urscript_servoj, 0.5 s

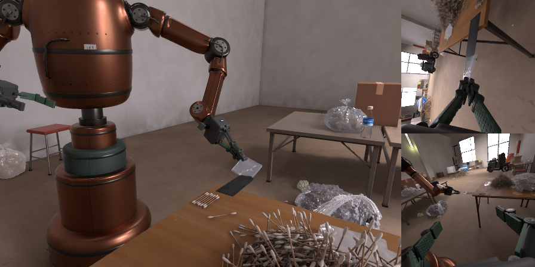R joints -4 45 -23 116 -77 42 -80, 393 -73 819, 27 91 -32, 96 -26 8, 138. L joints 3 72 -59 94 -37 -51 -132, 475 602 634, 73 44 -52, -44 -27 -86, 1. Torso joints 344. Camera 1345 298 940, -96 17 -23, 17 99 1
servoj([-0.0726, 0.7889, -0.3931, 2.0241, -1.3451, 0.7376, -1.3984]) # right
rq_move(0) # right
servoj([0.0556, 1.2643, -1.0314, 1.6341, -0.6479, -0.8961, -2.3064]) # left
rq_move(252) # left
set_torso([0.344])

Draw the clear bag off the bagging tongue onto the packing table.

servoj([-0.0719, 0.7895, -0.3938, 2.0248, -1.3471, 0.7367, -1.3959]) # right
servoj([-0.0383, 1.4685, -0.9861, 1.8100, -0.6230, -0.9085, -2.2443]) # left
rq_move(254) # left
